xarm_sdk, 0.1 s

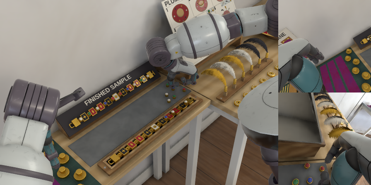R 707 -359 816, 9 -5 -99, -57 -82 -1, 11, tips 24 36 133, 26 81 135, 8 54 93. L 642 322 1080, 0 0 -100, -100 0 0, 119, tips 22 14 152, 30 -130 154, 6 -130 154. Base. Camera 72 514 1689, 55 -53 -64, -73 -69 -5
right.set_servo_cartesian([706.6, -359.2, 816.0, -179.7, -5.9, -34.7])
right.set_gripper_position(80)
right.move_thumb(24.3, 35.9, 133.3)
right.move_index(26.0, 80.7, 135.4)
right.move_middle(8.3, 54.4, 92.8)
left.set_servo_cartesian([641.5, 321.6, 1079.7, -180.0, 0.0, -90.0])
left.set_gripper_position(850)
left.move_thumb(21.5, 13.6, 151.9)
left.move_index(29.9, -129.6, 153.6)
left.move_middle(5.8, -130.1, 154.5)
base.move(0.0, 0.0, 0.0)

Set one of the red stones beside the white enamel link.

right.set_servo_cartesian([708.3, -356.0, 802.0, -180.2, -5.5, -41.1])
right.set_gripper_position(81)
right.move_thumb(24.2, 35.9, 133.3)
right.move_index(26.0, 80.2, 135.0)
right.move_middle(8.0, 54.8, 92.3)
left.set_servo_cartesian([641.4, 321.5, 1078.9, -180.0, 0.0, -90.0])
